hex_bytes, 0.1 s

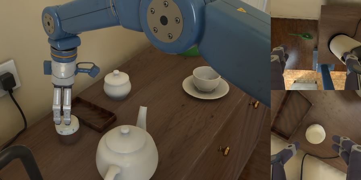R -200 459 593, -16 99 -3, 10 -1 -99, 75, tips 0 -47 145, 12 46 147, -12 46 146. L -443 260 153, -2 100 1, 60 0 80, 126, tips 0 75 145, 12 -74 147, -12 -74 147. Camera 560, -2 57 82, 100 4 0

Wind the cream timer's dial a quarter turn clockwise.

80080080080080080066A800800800800800800800800800800800800800800800000800800800800800800800800800
